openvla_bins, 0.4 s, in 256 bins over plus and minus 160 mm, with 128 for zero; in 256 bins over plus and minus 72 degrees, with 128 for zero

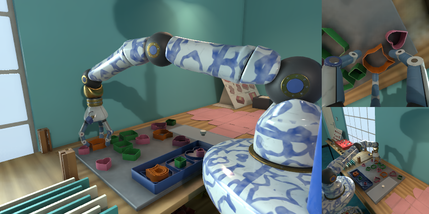R -250 137 837, 3 97 23, -89 -8 45, 72, tips 0 -44 146, 38 22 147, -38 22 147. Base. Camera 354, -3 -97 -23

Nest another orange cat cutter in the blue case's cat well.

128 128 128 128 128 128 113 128 132 128 124 126 128 132 126 128 128 128 128
